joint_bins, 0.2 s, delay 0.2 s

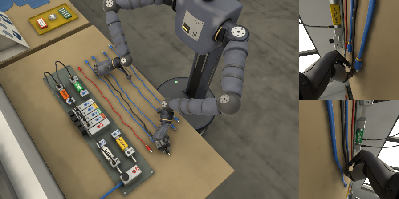R joints 78 36 -118 102 18 -96 65, 548 -298 12, 7 -80 -60, 100 7 2, 1, tips 15 35 124, 16 58 126, 6 44 72, -10 40 64, -21 39 58. L joints 83 40 -124 101 17 -87 65, 563 340 12, 10 79 -60, -99 11 -2, 1, tips 15 -34 124, 16 -58 125, 7 -44 73, -10 -41 65, -21 -39 58. Torso joints 669. Base. Camera 906 605 1155, -35 -40 -85, -78 63 2

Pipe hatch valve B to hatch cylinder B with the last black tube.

129 129 129 130 128 127 127 0 128 124 130 127 132 130 128 128 127 128 128 127 128 128 128 129 129 129 130 128 127 127 0 128 128 128 128 128 128 128 128 127 128 128 127 128 128 127 128 128 128 128
